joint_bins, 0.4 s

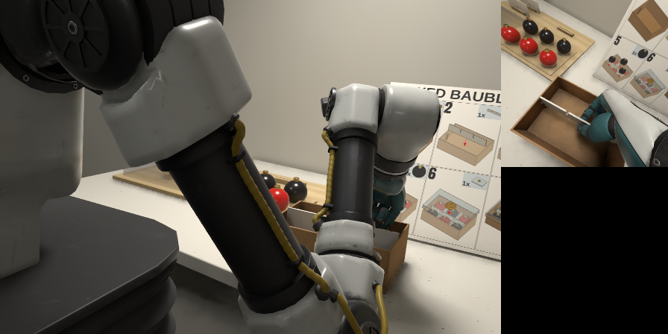R joints 19 23 125 41 -109 28, 436 -232 42, -26 29 -92, 97 6 -25, 0, tips 15 39 125, 17 54 124, 6 44 66, -10 41 59, -21 40 54. Torso joints 289. Base. Camera -223 -422 315, 85 47 -25, 49 -87 5

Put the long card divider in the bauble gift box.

124 126 126 125 132 124 1 128 128 128 128 128 128 128 128 128 128 128 128 128 128 128 128 128 128 128
